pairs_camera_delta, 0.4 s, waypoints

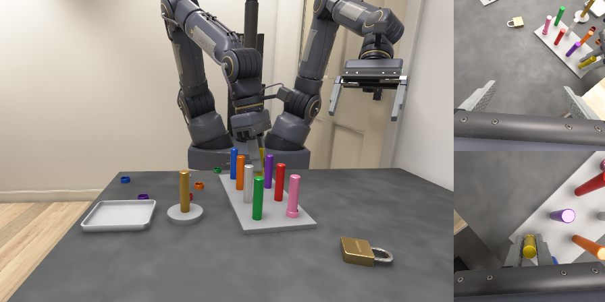R 75 31 604, 19 97 14, -48 22 -85, 19. L 288 -84 565, -34 91 -25, -82 -16 54, 110. Camera 226, 2 -97 -26

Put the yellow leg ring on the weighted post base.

R: position x=+0 y=+12 z=+3 rotation rx=-0.2 ry=+0.4 rz=-0.2 grip=+18 | L: position x=+0 y=+0 z=+0
